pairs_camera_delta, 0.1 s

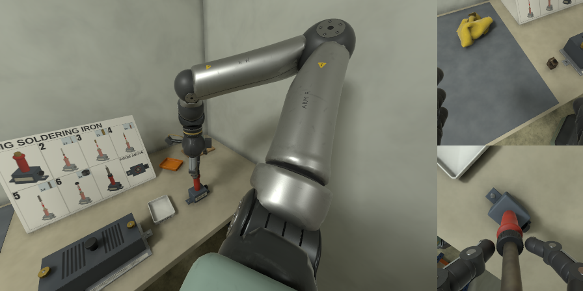R -82 88 571, -1 85 53, 6 -53 85, 30, tips 0 -25 145, 23 103 129, 0 23 147, -23 100 132. L -575 270 21, -14 19 97, 99 -5 15, 126, tips 0 76 145, 23 -74 147, 0 -74 147, -23 -74 147. Base. Head -67 31. Camera 511, 0 -86 -52

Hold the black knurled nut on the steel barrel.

R: position x=-1 y=+0 z=+0 grip=-12 thumb thumb_x=+0 thumb_y=+7 thumb_z=+0 index index_x=+0 index_y=+0 index_z=+0 middle middle_x=+0 middle_y=-7 middle_z=+0 ring ring_x=+0 ring_y=+3 ring_z=-3 | L: position x=+0 y=+0 z=+0 | base forward=+0 left=+0 turn_left=+0.0
